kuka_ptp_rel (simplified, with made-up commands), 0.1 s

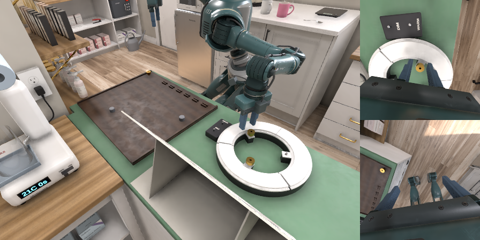R joints 120 18 -93 90 -61 97 -107, 415 -28 233, 0 0 -100, 0 -100 0, 110. L joints 103 147 -81 99 82 -107 -107, -22 649 73, 1 0 -100, -84 -54 -1, 36. Torso joints 302. Base. Camera 130 1200 559, 11 -75 -65, -99 -11 -5

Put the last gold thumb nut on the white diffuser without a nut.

R: PTP_REL {A1 0.06, A2 -0.05, A3 0.04, A4 -0.11, A5 0.06, A6 0.09, A7 -0.03}
L: PTP_REL {A1 0.48, A2 -0.11, A3 -0.38, A4 4.81, A5 1.21, A6 -0.50, A7 5.73}
